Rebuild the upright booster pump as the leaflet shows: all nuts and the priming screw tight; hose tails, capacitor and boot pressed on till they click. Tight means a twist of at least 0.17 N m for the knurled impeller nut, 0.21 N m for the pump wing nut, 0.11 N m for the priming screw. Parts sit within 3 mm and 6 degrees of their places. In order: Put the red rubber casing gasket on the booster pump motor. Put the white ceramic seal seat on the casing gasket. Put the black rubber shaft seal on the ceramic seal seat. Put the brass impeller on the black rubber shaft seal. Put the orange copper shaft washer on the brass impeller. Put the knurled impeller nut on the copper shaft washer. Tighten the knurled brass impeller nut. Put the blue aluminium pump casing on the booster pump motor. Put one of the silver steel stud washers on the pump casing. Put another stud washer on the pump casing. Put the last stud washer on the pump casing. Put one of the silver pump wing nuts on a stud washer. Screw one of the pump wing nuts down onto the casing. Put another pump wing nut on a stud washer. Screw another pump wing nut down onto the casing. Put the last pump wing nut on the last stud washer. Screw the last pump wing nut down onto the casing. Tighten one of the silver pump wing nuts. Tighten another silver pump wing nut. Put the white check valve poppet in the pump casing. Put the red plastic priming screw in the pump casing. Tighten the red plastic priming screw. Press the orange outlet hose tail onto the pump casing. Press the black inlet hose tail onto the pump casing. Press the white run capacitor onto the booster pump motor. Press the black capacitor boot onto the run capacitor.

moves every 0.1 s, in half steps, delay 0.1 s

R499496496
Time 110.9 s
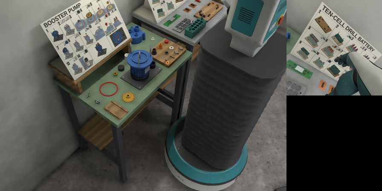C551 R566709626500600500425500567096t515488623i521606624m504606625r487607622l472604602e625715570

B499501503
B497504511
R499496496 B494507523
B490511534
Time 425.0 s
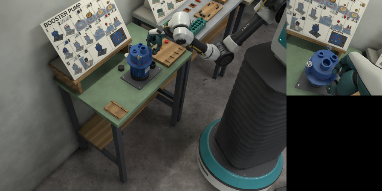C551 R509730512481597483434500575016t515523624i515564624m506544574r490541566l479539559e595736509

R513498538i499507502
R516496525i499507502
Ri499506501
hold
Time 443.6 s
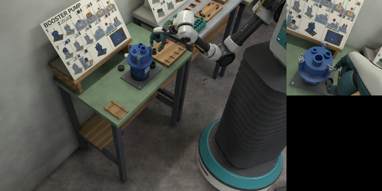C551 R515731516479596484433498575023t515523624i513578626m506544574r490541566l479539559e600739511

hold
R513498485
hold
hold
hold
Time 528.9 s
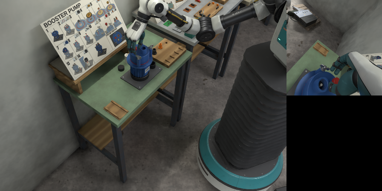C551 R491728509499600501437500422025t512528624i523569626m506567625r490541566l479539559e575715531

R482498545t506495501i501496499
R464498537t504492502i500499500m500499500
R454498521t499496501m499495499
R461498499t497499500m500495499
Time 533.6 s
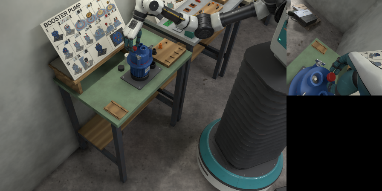C551 R487728513500600500437500422026t515526624i524567626m506567626r490541566l479539559e573712532

R505496495
hold
hold
hold
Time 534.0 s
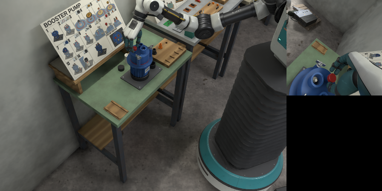C551 R488728512500600500437500422026t515526624i524567626m506567626r490541566l479539559e573712531

Rt500505500i500494500m500495500
hold
Rt500501500i500494500m500494500
Rt500499500i500494500m500494500
Rt501507499i499496499m500497499
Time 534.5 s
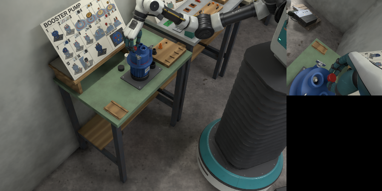C551 R488728512500600500437500422020t515527625i524561626m506562626r490541566l479539559e573712531

Rt502522494i498492497m500493496r500500498l500500498
Rt504534487i497487494m499488493r500500497
Rt504535484i497485493m499486492l501500497
Rt504535485i497483493m499484492r500500497
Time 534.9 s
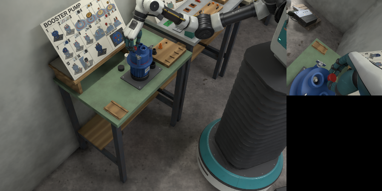C551 R488728512500600500437500422015t515530624i524560625m506561625r490541563l479539557e573712531

Rr500500497l501501498
Rl500500498
Rt503534485r500500497l500500498
hold
R502494500500502500500r500501497l500501498
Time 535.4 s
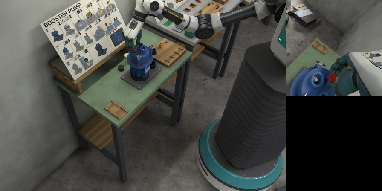C551 R488728512500600500437500422015t515530624i524559625m506561625r490540559l479540554e573712531

R502494500500514500500
R501494498500530500500
R501494498500540502500r500501499l500501499
R502494500500544502500
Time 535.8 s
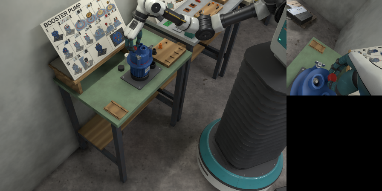C551 R488728512501600500428501430015t514530624i524559625m506561625r490541557l479541552e574714531

R500494500500544502500
R500494500500542500500t508534486i497485494m499483492r499501499l500501499
R500494500500542500500
R500494502500542500500
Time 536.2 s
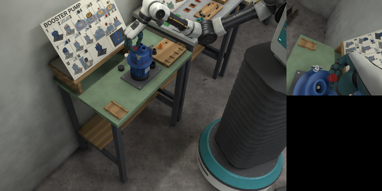C551 R488728512500600500412500452014t509531624i524557625m507562625r490542556l478542551e577718528

R500494502500534502500t512534485m498482491
R500494502500524502500
R500494502502518501500t514534485
R500494502502516500500
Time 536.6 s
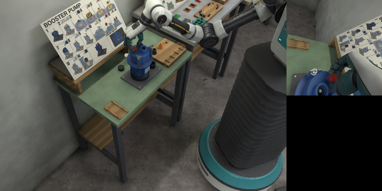C551 R488728512500600500405500470013t508531624i525557625m505561625r490543556l478542551e579721525

R500494502502516500500
R502496500500500500500t515534485i496486494
hold
Rt516534485
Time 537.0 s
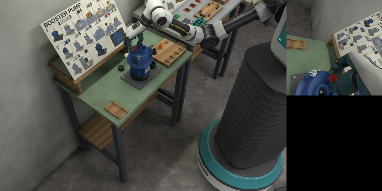C551 R488728512500600500403500474013t509531624i524557625m505561625r490543556l478542551e579721523

R502496500
hold
Rt516533486m500483492
Rt508517496i498493498m500492497
Rt500499500i500501500m501500500
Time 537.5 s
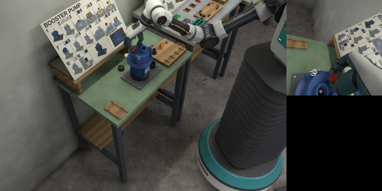C551 R488728512500600500404500473013t510531624i524557625m505561625r490543556l478542551e579721524

Rt500498500i500502500m500502500
Rt500496500i500504500m500504500
Rt503492500i500511500m500510500r500499502l500499502
Rt505493500i500512500m501508500r500499504
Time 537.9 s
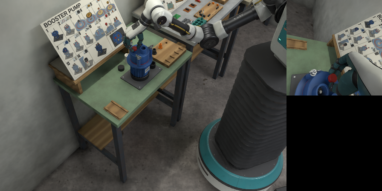C551 R488728512500600500404500473019t509528624i524560625m505563625r490543556l478542551e579721524

Rt504497500i500508500m501504500r501497505l501498505
Rt504499500i499502500m501500500r500499506l501497504
R506484499t505499501l501498505
R509464504500502502500t505499501r500501503l500499504
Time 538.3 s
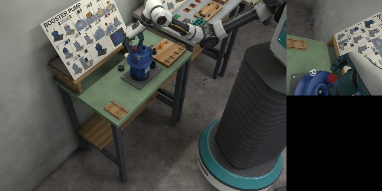C551 R488729512500600500404500474032t512524624i524571625m506571625r490540562l478540555e579721524

R522456524501506506500t505498501r500500502l500500502
R543466553501514512500r500500502l500500501
R561484582500522518500t499499500
R571496598501526520500t498500500
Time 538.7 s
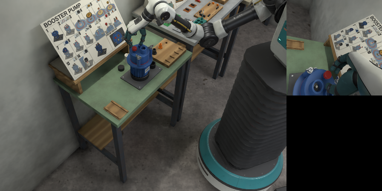C551 R491723516497600501403497477032t517523625i523570625m506570625r490540565l478539559e580722528

R573506602499528521500
R570520596498530517500
R566538589496532511500
R561554584495534505500
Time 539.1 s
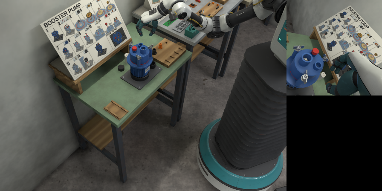C551 R504724536483599502402483496032t515523625i523570625m506570625r490541566l478539559e597729556

R555568575494532499500
R549578569492532494500
R544586564492532485500
R542592564493532481500
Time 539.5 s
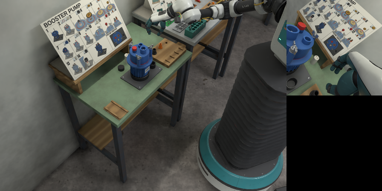C551 R514737551482598502403482517032t515523625i523570625m506570625r490541566l478539559e615719582

R537586559495528479500
R533580554497522480500
R523566538499516486500
R515552521500510490500
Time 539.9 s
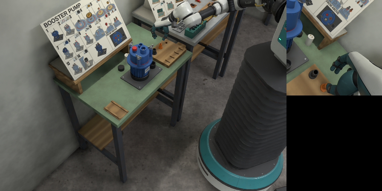C551 R522754562495600500407495536032t515523625i523570625m506570625r490541566l478539559e621714588

R506532507499506496500
hold
hold
R501496498
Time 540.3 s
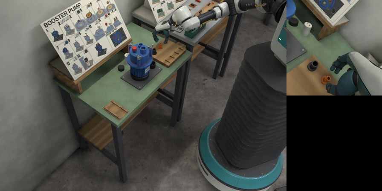C551 R524762565500600500409500540032t515523625i523570625m506570625r490541566l478539559e623718586

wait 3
R500496498
R499496496
hold
R500498498
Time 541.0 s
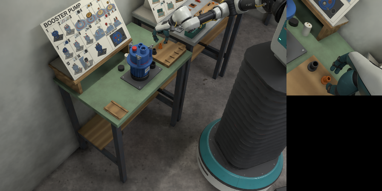C551 R524761565499600500409499541032t515523625i523570625m506570625r490541566l478539559e623719586

hold
hold
R501510498t500501500
R500522500501500498500t500509498i500497499m500496498r500500499
R500534500t500503500i500497500m500497500r500499500
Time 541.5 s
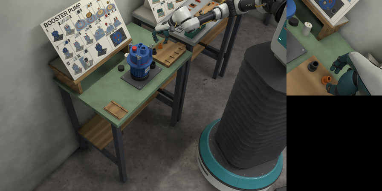C551 R524762565499600500409499540032t515523625i523570625m506570625r490541566l478539559e623720585

R500532500t500510498i500496500m500496499r500500499
R501526498t500498501i500499501m500500501r500500501
R501516498
R500506498
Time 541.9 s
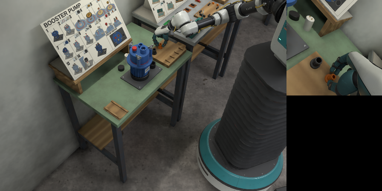C551 R524769566501600501409500540022t515530624i523567625m506567625r490540566l478539559e624726580

hold
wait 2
Rt500506500i500494500m500495500
hold
Rt500506500i500494500m500495500
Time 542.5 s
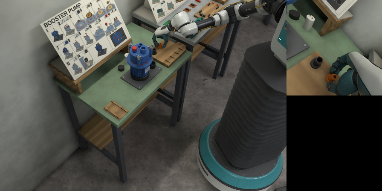C551 R524770566500600500409500540023t515528625i523566626m506567625r490540566l478539559e624727579

Rt500505500i500494500m500495500
Rt500505500i500494500m500495500
Rt500500499i500493500m500495500
Ri500493500m500495500
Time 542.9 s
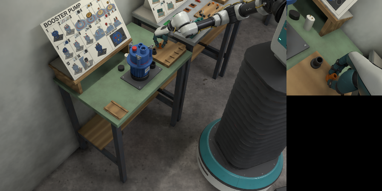C551 R524770566500600500409500540010t515534625i524558626m506559625r490540566l478539559e624727579

Ri500499499m500495500
Rm500494500
Rt500504499i499495498m500499499
Rt500509498i499492498m500498498r500500498l501501499
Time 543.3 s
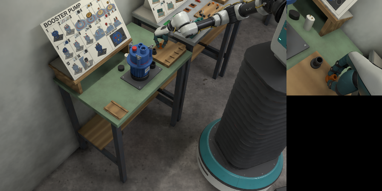C551 R524770566500600501409500540008t515532624i524555626m506554626r490540566l478539559e624727579

Ri499492499m500499498r500500497l501501497
Rt501510497m500497498r500500497
R501494498r500500497l501500498
R501480498r500500497l500500498
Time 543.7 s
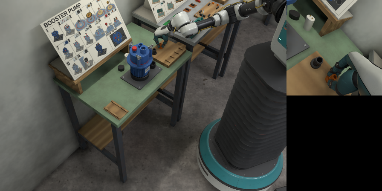C551 R524770566500600501409500540005t515533624i525552626m506555625r490540564l479540557e624727579

R501462496500500502500r500500497l500500498
R495436487500500508500t502510497r500500497l500500498
R488418476501500512500i498494497r500501497l500501498
R481400463502500518500
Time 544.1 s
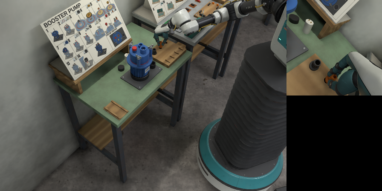C551 R523764565498600501409498540005t515533624i525552626m506555625r490540560l479540554e623723582

R477394454503500520500r500501498l500501498
R474390451503498520500
R472390449502498518500t502509498r500501498l500501498
R467390448503500512500
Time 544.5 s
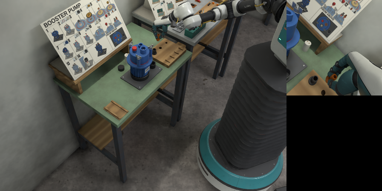C551 R519745557486599502409487540005t515533624i524551625m506555625r490541558l478541552e618722581

R464396445
R455406433499500496500
R449422424500500490500t502511497i498493498m500495498r499501499
R439446410498500484500t501510497i498494498m500496498
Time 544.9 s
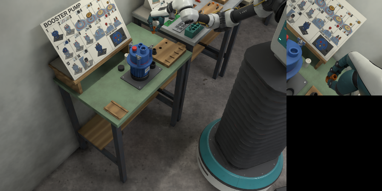C551 R512726548482598503410482540005t515533624i524551625m506555625r490542556l478542551e603730561

R436468404497500480500t501511497i498493498m499495498
R439484406497500480500t501512496i497492497
R448494418498500484500t502511497i498493497
R466508442499500488500t502512496i498493497
